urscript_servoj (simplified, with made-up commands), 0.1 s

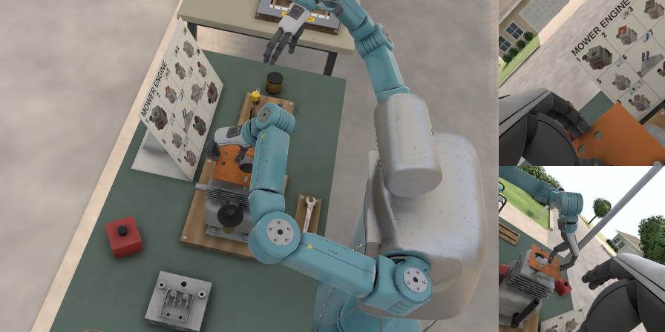R joints 81 79 -24 94 128 -89 -33, 446 -369 1127, 16 30 -94, 45 83 34, 96, tips 15 -12 123, 21 106 124, 4 106 125. L joints 116 0 -80 86 64 -95 80, 540 -84 1010, 0 -1 -100, -100 6 0, 39, tips 15 -20 124, 21 -74 125, 4 -76 125. Torso joints 186. Base. Camera 459 779 2169, 1 -59 -81, -99 -14 9
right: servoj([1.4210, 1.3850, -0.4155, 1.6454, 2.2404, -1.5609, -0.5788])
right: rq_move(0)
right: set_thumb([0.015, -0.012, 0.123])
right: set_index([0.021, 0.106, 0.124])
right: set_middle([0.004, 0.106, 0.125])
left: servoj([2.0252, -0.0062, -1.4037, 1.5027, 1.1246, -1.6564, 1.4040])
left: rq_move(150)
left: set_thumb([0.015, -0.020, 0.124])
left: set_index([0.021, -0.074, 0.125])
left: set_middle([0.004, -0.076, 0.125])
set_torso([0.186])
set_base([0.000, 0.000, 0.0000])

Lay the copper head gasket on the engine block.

left: servoj([1.9921, -0.0011, -1.4244, 1.5295, 1.0964, -1.6440, 1.4302])
left: rq_move(189)
left: set_thumb([0.016, -0.032, 0.122])
left: set_index([0.021, -0.067, 0.124])
left: set_middle([0.004, -0.072, 0.124])
